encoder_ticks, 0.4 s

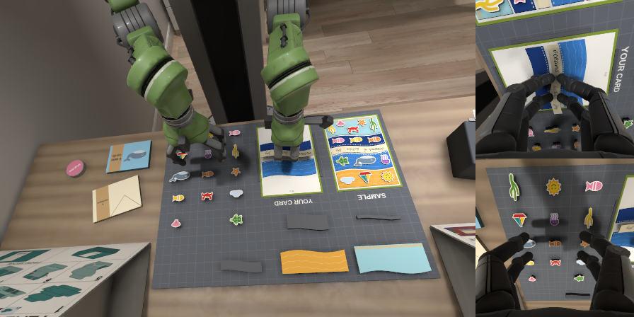R joints -24 -27 80 61 119 149 53, 421 -45 883, 0 0 -100, 0 100 0, 78, tips 18 -47 146, 18 47 147, -18 47 147, -18 -47 147. L joints -6 -32 66 78 59 -147 -125, 413 165 841, 0 0 -100, 99 -17 0, 2, tips 19 10 145, 18 -8 145, -18 -9 145, -18 11 146. Torso joints 685. Base. Camera 730 114 1415, -47 -11 -88, 3 99 -15
1773,1738,2957,2738,3399,3747,2650,78,18,-47,146,18,47,147,-18,47,147,-18,-47,147,1982,1687,2801,2934,2721,376,631,2,19,10,145,18,-8,145,-18,-9,145,-18,11,146,685,0,0,2048

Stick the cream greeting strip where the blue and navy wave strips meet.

1773,1737,2957,2738,3399,3747,2650,79,18,-48,147,18,47,146,-18,47,146,-18,-47,146,1985,1693,2782,2936,2705,397,637,0,19,5,143,18,1,141,-18,0,141,-18,1,141,685,0,0,2048
